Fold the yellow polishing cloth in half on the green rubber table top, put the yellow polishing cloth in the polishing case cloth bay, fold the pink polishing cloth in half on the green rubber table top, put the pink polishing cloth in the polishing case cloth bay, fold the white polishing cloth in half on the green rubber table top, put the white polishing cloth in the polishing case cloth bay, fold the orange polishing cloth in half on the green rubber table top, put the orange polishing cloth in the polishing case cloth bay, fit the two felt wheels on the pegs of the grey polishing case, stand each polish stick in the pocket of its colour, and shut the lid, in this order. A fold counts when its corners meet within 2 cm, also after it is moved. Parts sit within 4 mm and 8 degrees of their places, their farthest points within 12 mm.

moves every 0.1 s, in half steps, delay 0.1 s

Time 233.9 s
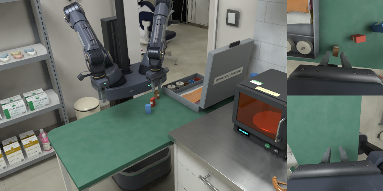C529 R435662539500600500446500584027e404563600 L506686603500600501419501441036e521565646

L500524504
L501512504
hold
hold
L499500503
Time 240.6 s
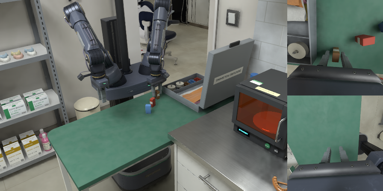C529 R435662539500600500446500584027e404563600 L506693604500600500420500440030e520567641

L501498502500502500492
hold
L501500502498500501492
hold
hold
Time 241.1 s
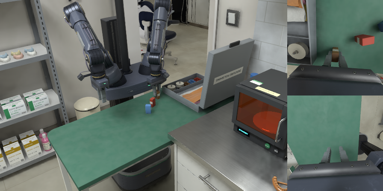C529 R435662539500600500446500584027e404563600 L506693604500600500419500441020e520567641

hold
L501500502500500500492
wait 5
L501496502
L501492502
L499490503
L500490504
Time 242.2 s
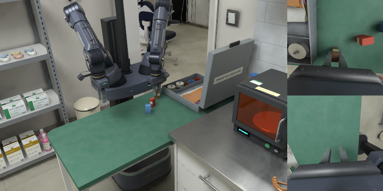C529 R435662539500600500446500584027e404563600 L506692604500600500419500441020e520566642

L501490504
L501488502
L500490500499498498500
L499490503
L499494503500500500500
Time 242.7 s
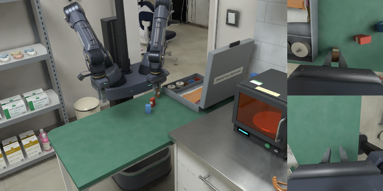C529 R435662539500600500446500584027e404563600 L506690604501600500420500440020e520565644

hold
hold
hold
L501494504
L501490504
